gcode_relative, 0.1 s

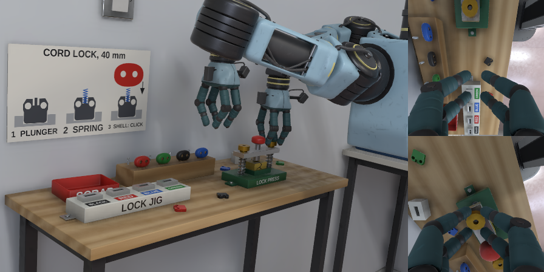R 376 32 106, 0 0 -100, -90 43 0, 12, tips 19 -14 131, 19 14 131, -19 14 131, -19 -14 131. L 364 266 170, 0 0 -100, -100 0 0, 14, tips 19 15 131, 19 -15 131, -19 -15 131, -19 15 131. Base. Camera -417 1114 360, 68 -71 -19, -71 -70 9

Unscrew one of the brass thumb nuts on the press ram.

T1 G91 G1 X0.1 Y-0.2 Z-1.0 A0.0 B0.0 C-6.6 S1.9
T1 M100 (thumb) 0.0 3.0 0.0
T1 M100 (index) 0.0 -2.7 0.0
T1 M100 (middle) 0.0 -3.0 0.0
T1 M100 (ring) 0.0 2.5 0.0
T2 G91 G1 X0.0 Y0.0 Z0.0 A0.0 B0.0 C0.0 S14.4
